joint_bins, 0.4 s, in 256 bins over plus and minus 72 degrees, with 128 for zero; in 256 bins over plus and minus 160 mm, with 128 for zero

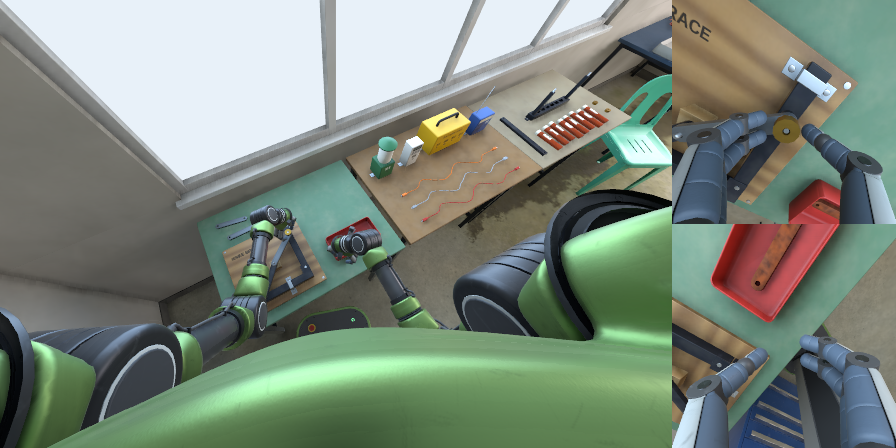R joints -17 -19 110 30 -62 129, 362 -87 959, 0 0 -100, -50 -87 0, 35, tips 0 -27 145, 12 25 146, -12 25 146. L joints -7 8 73 27 -54 132, 540 131 898, -5 4 -100, 72 -69 -6, 38, tips 0 28 145, 12 -27 147, -12 -27 146. Torso joints 843. Base. Camera 94 -11 1827, 43 -8 -90, -18 -98 0

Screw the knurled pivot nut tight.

128 128 128 128 128 128 70 128 128 128 128 128 128 128 128 128 126 127 129 116 134 150 77 128 128 128 128 128 128 128 128 128 128 128 128 128
